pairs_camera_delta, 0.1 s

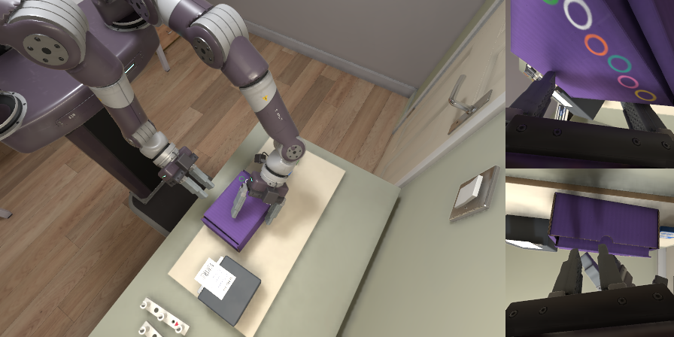R -130 58 707, 67 67 32, 40 -69 60, 26. L -2 128 703, -40 82 42, 90 26 35, 93. Base. Camera 777, -3 -45 -89

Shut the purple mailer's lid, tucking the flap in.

R: position x=-7 y=+33 z=-15 rotation rx=-11.5 ry=-8.7 rz=-4.5 | L: position x=-1 y=+5 z=+5 rotation rx=+0.7 ry=+2.3 rz=+0.2 | base forward=+0 left=+0 turn_left=+0.0
